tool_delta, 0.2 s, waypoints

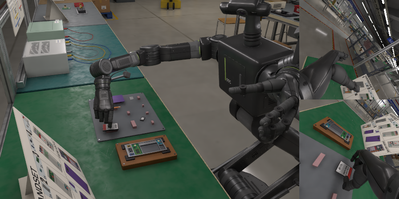R -163 628 948, 0 100 0, 18 0 -98, 35, tips 15 13 111, 15 81 112, 7 44 74, -10 41 66, -21 39 60. L 199 284 488, -96 15 -24, -26 -11 96, 96, tips 15 12 123, 21 -106 124, 4 -106 125, -13 -107 122, -28 -104 102. Base. Camera 665, 0 48 88, 100 0 0

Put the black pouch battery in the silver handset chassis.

R500500504500500500501t500500500i500500500m500500499r500500500l501500500 L500500500500500500500 B500500500
